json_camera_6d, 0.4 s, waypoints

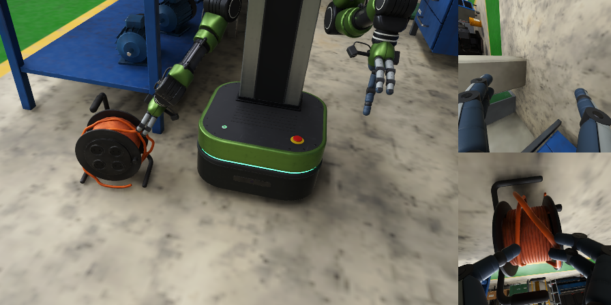R -315 -88 1376, -59 67 46, -1 56 -83, 43, tips 0 -29 129, 12 36 131, -12 27 129. L 352 -128 920, -21 96 -21, 8 23 97, 126, tips 0 75 145, 12 -74 147, -12 -74 147. Camera 1042, 7 -79 -61
{"right": {"position": [-0.315, -0.088, 1.376], "rotation": [0.810, 0.491, 0.320, -0.011, 0.558, -0.830], "gripper": 0.043, "thumb": [0.000, -0.029, 0.129], "index": [0.012, 0.036, 0.131], "middle": [-0.012, 0.027, 0.129]}, "left": {"position": [0.352, -0.128, 0.920], "rotation": [-0.975, -0.182, 0.124, 0.081, 0.226, 0.971], "gripper": 0.126, "thumb": [0.000, 0.075, 0.145], "index": [0.012, -0.074, 0.147], "middle": [-0.012, -0.074, 0.147]}}

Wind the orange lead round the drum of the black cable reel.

{"right": {"position": [-0.306, -0.143, 1.325], "rotation": [0.903, 0.366, 0.224, -0.019, 0.554, -0.832], "gripper": 0.039, "thumb": [0.000, -0.029, 0.130], "index": [0.012, 0.025, 0.130], "middle": [-0.012, 0.029, 0.131]}, "left": {"position": [0.352, -0.128, 0.920], "rotation": [-0.975, -0.183, 0.124, 0.081, 0.226, 0.971], "gripper": 0.126, "thumb": [0.000, 0.075, 0.145], "index": [0.012, -0.074, 0.147], "middle": [-0.012, -0.074, 0.147]}}
